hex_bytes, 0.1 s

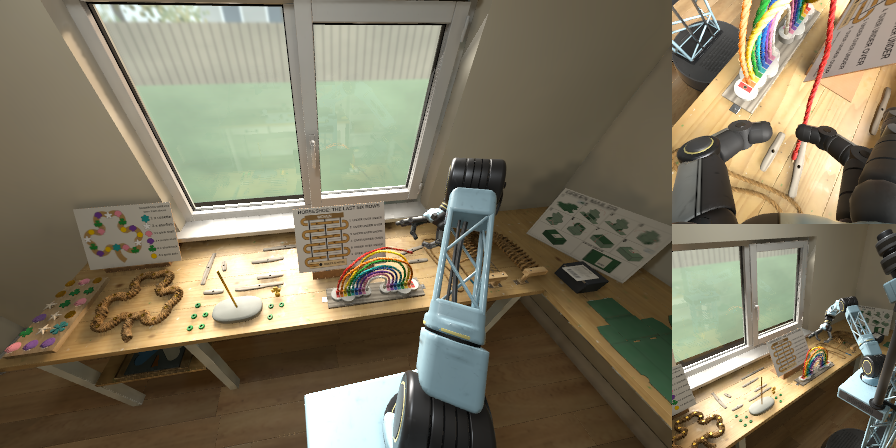R 385 736 741, -53 80 -29, -59 -10 80, 28, tips 0 -27 158, 30 125 157, 0 25 160, -30 125 157. Base. Camera 906, 0 65 76, 100 0 0

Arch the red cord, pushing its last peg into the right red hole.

6D885C84A78E7EA892D0B800800800800800800800800800800800800800800800
